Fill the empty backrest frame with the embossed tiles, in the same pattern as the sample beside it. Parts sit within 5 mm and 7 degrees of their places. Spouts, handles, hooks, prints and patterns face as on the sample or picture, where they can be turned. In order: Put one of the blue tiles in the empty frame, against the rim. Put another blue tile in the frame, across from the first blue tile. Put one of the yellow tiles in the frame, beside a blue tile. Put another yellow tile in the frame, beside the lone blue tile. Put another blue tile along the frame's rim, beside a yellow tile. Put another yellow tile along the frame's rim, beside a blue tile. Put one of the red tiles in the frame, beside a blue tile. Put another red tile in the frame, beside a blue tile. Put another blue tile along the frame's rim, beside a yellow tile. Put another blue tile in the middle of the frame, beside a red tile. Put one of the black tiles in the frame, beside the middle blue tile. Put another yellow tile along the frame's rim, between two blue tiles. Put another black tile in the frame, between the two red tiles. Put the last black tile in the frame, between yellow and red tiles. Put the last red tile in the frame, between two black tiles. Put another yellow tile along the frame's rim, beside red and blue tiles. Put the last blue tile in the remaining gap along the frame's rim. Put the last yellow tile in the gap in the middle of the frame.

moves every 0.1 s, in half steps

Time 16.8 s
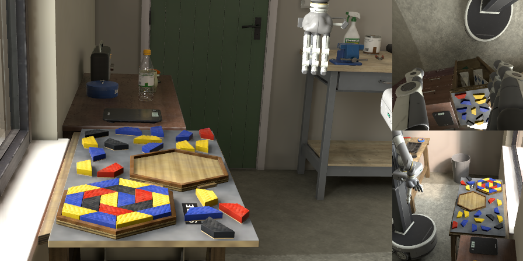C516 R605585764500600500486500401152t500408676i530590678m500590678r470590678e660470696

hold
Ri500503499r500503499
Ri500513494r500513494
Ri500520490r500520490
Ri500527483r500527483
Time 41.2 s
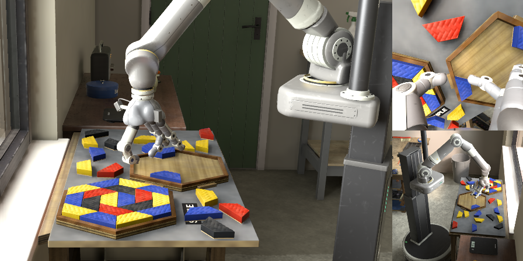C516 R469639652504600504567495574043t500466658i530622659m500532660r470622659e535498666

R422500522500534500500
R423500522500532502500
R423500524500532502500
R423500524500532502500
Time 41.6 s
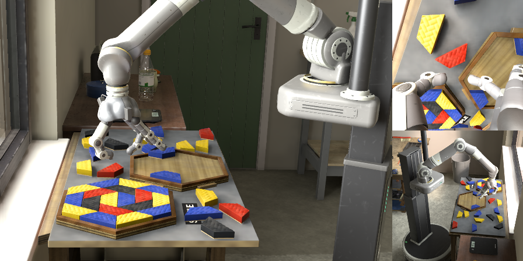C516 R452639657505600503584494555043t500466658i530622659m500532660r470622659e527508667

R421500524500532502500
R423504524500534500500
R425506522500532500500
R432510522500528502500
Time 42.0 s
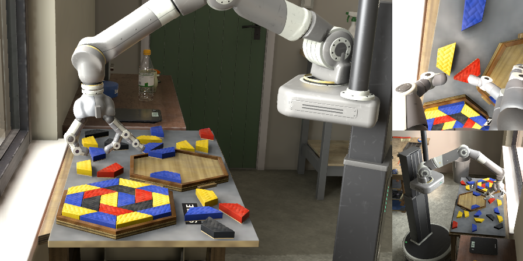C516 R435640662506600502594494532043t500466658i530622659m500532660r470622659e518521669

R441512516500524502500
R459510511500518502500
R476508507500510502500
R489504504500504502500i500504496r500504496
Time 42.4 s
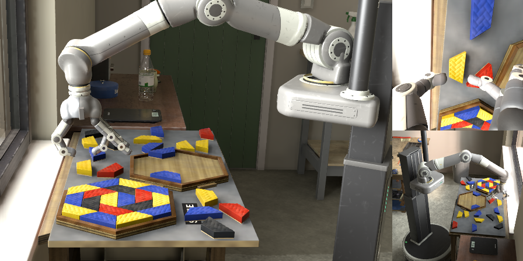C516 R427642664506600501598494521043t500466658i530622659m500532660r470622659e513532671

hold
hold
hold
R502514502500502500500
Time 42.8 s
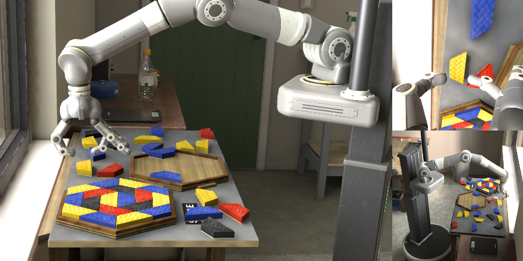C516 R427642665506600501598494521043t500466658i530622659m500532660r470622659e513532671

R503530503
R502538502
R500532502t500505500i500502498m500496500r500502498
R500520500t500506500m500495500
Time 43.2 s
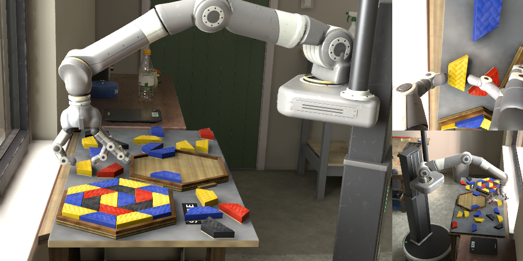C516 R427649665506600501598494520041t500466658i530622659m500531660r470622659e512536671

R502510500m500495500
R502504500t500504500i500503497m500495500r500503497
Rt500503500m500496500
Rt500499500i500503498m500497499r500503498
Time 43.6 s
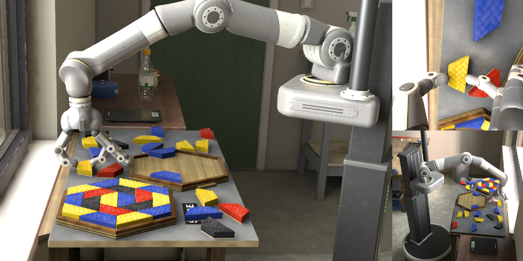C516 R427650665505600501598494520033t500471658i530621661m500527661r470621661e511537671

Rt500499499i500501499r500501499
Ri500499501r500499501
R500498500t500502499i500496503m500497499r500496503
R500496500i500496503r500496503
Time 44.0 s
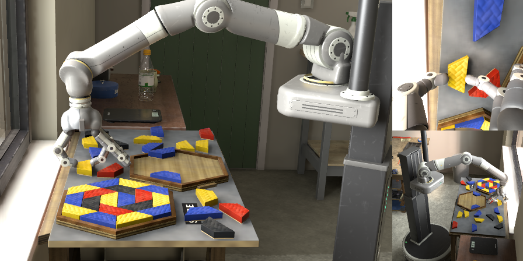C516 R427650665506600501598494520033t500469658i530620661m500526660r470620661e511537671

R500488500
R500482500i500496503r500496503
R502472500500498500500i500496503r500496503
R509464498500494500500
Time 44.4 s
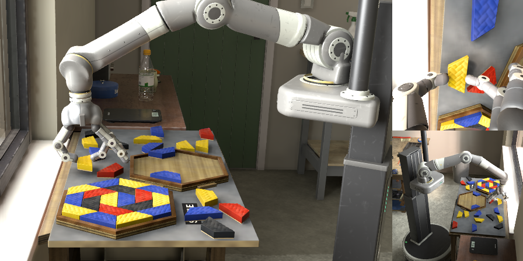C516 R428645665505600501598494521033t500470658i530615665m500526660r470615665e512534671

R522460495500488500500
R537462492500480500500
R548468488500472500500e529434498
R556478488500468500500
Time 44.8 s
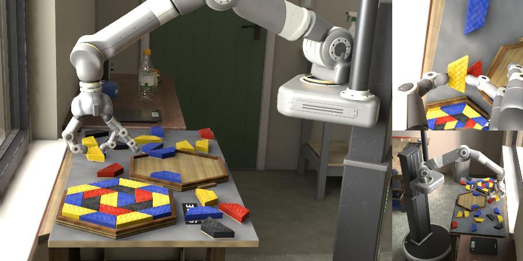C516 R436638663504600502592495538033t500470658i530614666m500526660r470614666e517521670

R560488489500466500500
R560496487500464498500
R561500485500464498500
R561500485502464498500
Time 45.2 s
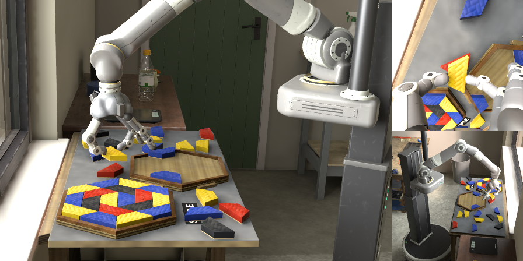C516 R448637660504600503581495559033t500470658i530614666m500526660r470614666e524510669

R562498487502464498500
R562500487500464498500
R560504487500466500500
R559506484500466500500
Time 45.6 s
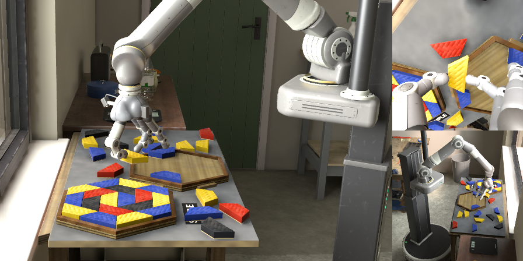C516 R463638656502600504559495581033t500470658i530614666m500526660r470614666e531501669

R554508487500468498500
R547510490500474498500
R532510493500482498500
R519508496500488498500
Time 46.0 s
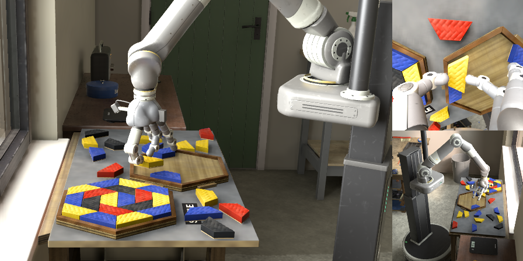C516 R472640654502600505543494590033t500470658i530614666m500526660r470614666e534498669

R509504498
hold
hold
hold
R498506500
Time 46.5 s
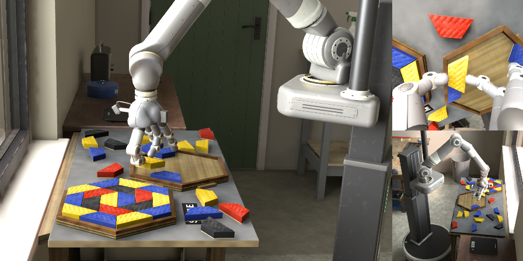C516 R473640654503600505542494591033t500470658i530614666m500526660r470614666e534498668

R498514502
R498518502
R500518500
R500518498500500502500
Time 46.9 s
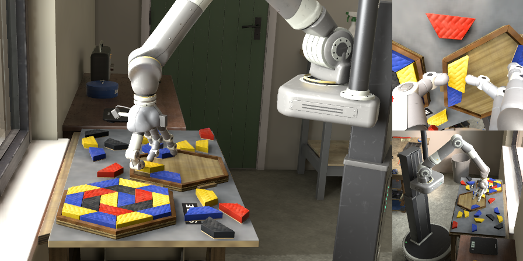C516 R472644654503600505542494591033t500470658i530614666m500526660r470614666e533500668

R499518496t500501499m500498499
R498516498t500501500m500499500
R498510498t500499500m500501500
Rt500498500m500502500
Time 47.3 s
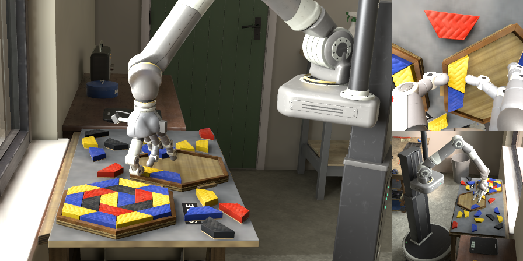C516 R472647654502600505542494591033t500470658i530614666m500527660r470614666e531502667

Rt500496500m500504500
Ri500501499m500505500r500501499
Ri500506496r500506496
Ri500508494r500508494
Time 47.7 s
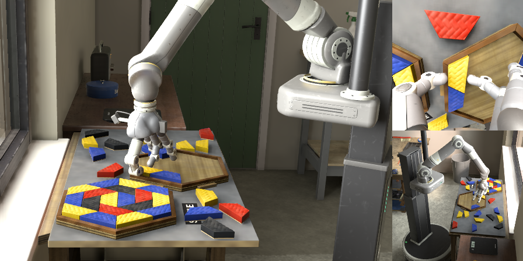C516 R472647654502600505542494591040t500467658i530614665m500531660r470614665e531502667

Ri500507494r500507494
R500492502i500504496r500504496
R497482503i500505496r500505496
R488470516498504500500e504486521
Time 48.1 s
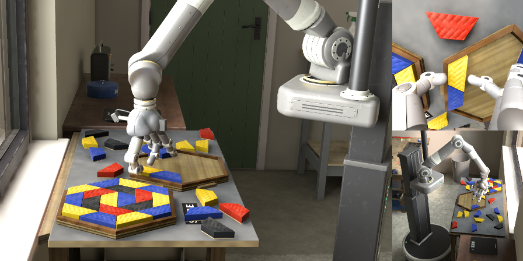C516 R472646654502600505542494591043t500466658i530620661m500532660r470620661e532501667

R479466530498510500500e499486531
R462470553500516500500
R450478571500520500500
R441490581498524502500
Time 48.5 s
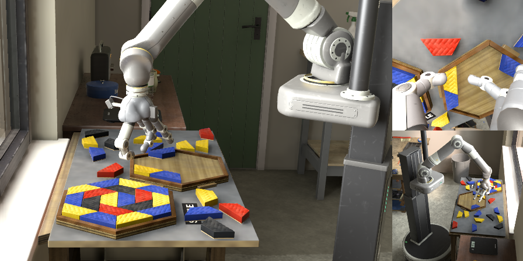C516 R466639662502600505550495586043t500466658i530625657m500532660r470625657e531499674

R438498587498528502500
R437500589498528502500
R435500588498526502500
R435500588500526502500
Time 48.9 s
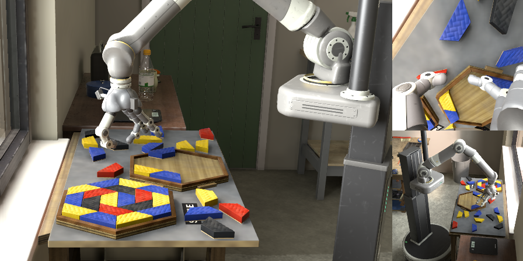C516 R450639684502600502569497573043t500466658i530625657m500532660r470625657e524505683

R435500588500528502500
R436500586500528502500
R437500589500528502500
R437504589499526504500
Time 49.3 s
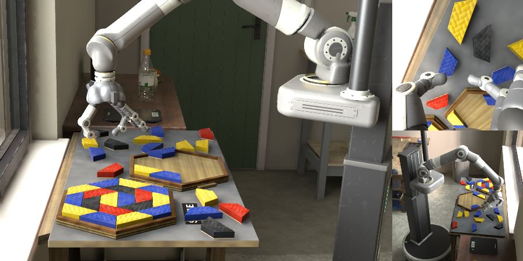C516 R436639703502600501583498556043t500466658i530625657m500532660r470625657e516515691

R438506587499526504500
R442510577500524502500
R451512565500520502500
R467510548499514504500
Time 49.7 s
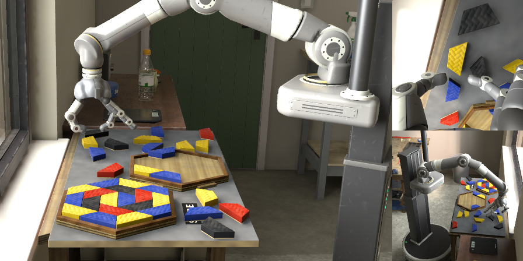C516 R424641721502600500592498540043t500466658i530625657m500532660r470625657e510529701

R479506528499508504500
R492504510500504502500
hold
R500500500
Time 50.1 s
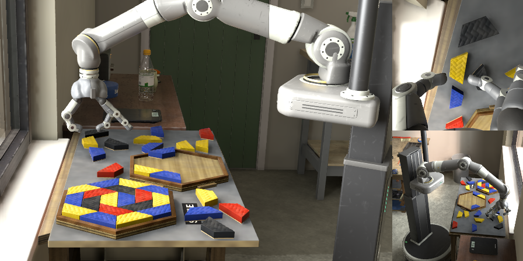C516 R421642724500600500593500536043t500466658i530625657m500532660r470625657e509532703

hold
R500502500
R500516502500506500500
R502530502500510500500
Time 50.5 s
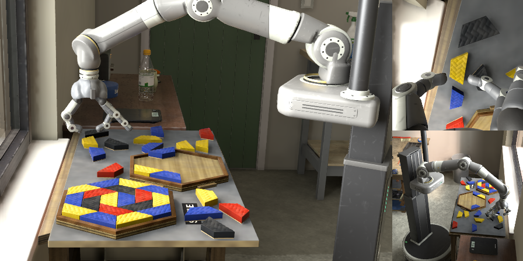C516 R421642724500600500593500536043t500466658i530625657m500532660r470625657e508533703

R502536502502508500500
R500530502t500505500m500495500e494516507
R500520500500502500500t500506500
R500512502m500495500
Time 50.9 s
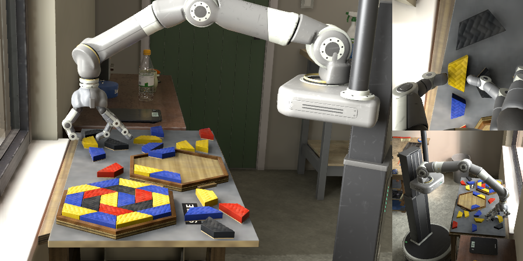C516 R421649725500600500595500531038t500468658i530625657m500530660r470625657e507537704

Rt500504500m500495500
Rt500498500m500499500
Rt500499499i500497503m500497498r500497503
Rt500500499i500494505r500494505
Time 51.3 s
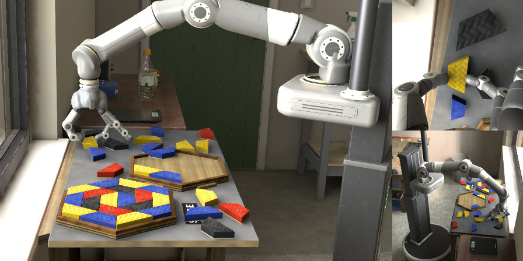C516 R421650725500600500595500531033t500470658i530625657m500527660r470625657e507538704

R500498500t500502499m500497499
R500492500i500496503r500496503
R502482500i500495504r500495504
R507470497500498500500i500495504r500495504
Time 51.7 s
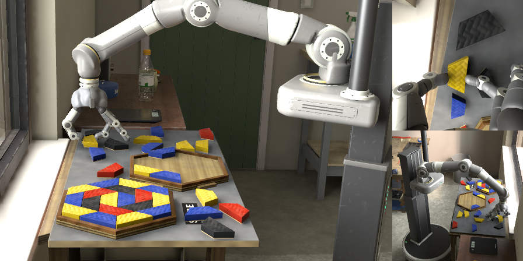C516 R421648725500600500595500531033t500469658i530618663m500526660r470618663e507536704

R515462495500494500500i500495503r500495503
R538460488500488500500
R562460481500482500500
R584466473500476500500
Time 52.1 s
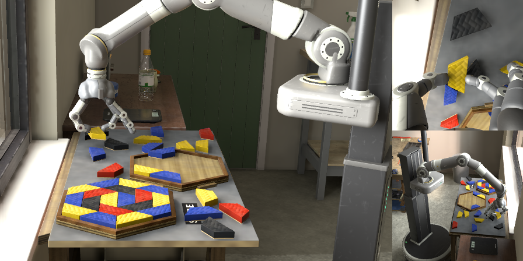C516 R429640722499600500592500539033t500469658i530613666m500526660r470613666e513521702

R599476469500472498500
R606490466500470498500
R606498466500468498500
R608500466498468498500
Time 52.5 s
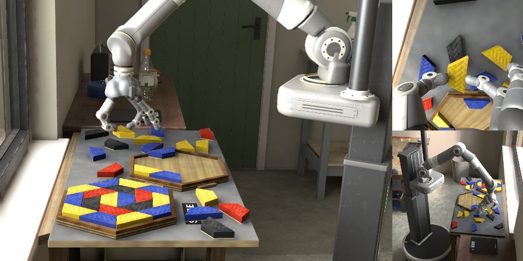C516 R451637715499600500581501559033t500469658i530613666m500526660r470613666e524502698

R608500466499470496500
R608500466501470496500
R606500466500468498500e549452501
R606502466500468498500e548456504
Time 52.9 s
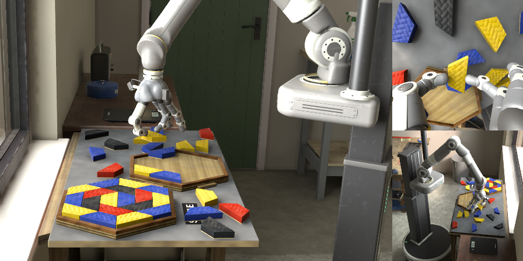C516 R472637708499600500566500575033t500469658i530613666m500526660r470613666e535490698

R605506468500470498500
R595510470498472498500
R580512473498476498500
R557510484500484498500
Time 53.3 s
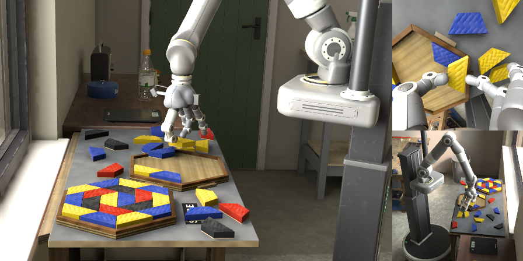C516 R494639701499600500548500588033t500469658i530613666m500526660r470613666e544483697

R535508489500490498500
R515504495
hold
hold
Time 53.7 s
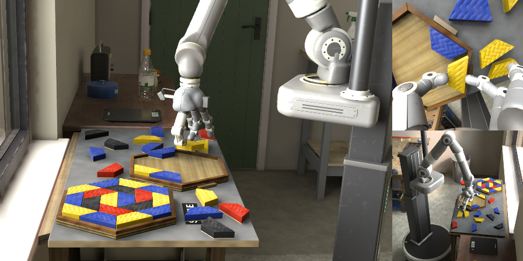C516 R501640699500600500542500591033t500469658i530613666m500526660r470613666e545482697

R500500500
hold
R498504500
R498506502
R498508502
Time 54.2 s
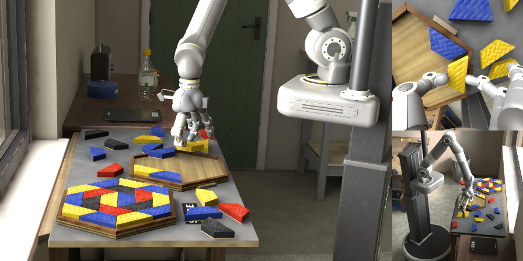C516 R500641699500600500542500591033t500469658i530613666m500526660r470613666e544483697

R498508500
R500512500
R500516500
R500520502
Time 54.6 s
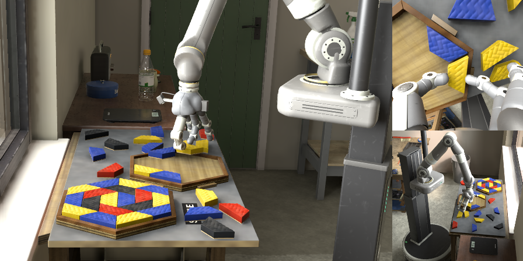C516 R500644699500600500542500591033t500469658i530613666m500526660r470613666e541485697

R499520504t500501500m500498500
R499514504m500499500
R500508502t500499500m500501500
Rt500497500m500503500
